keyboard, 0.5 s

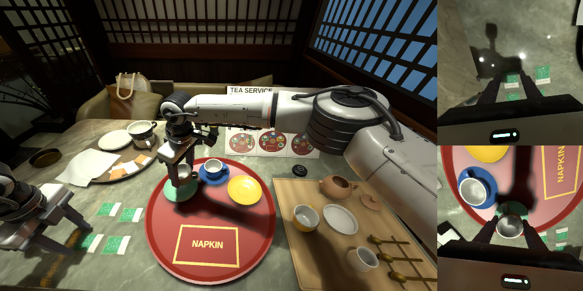R -120 425 335, -12 99 6, -45 0 -89, 68. L -396 482 162, 0 100 1, 5 -1 100, 55. Base. Camera 515, 0 66 75, 100 0 0

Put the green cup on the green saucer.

R> a15 f27 x10
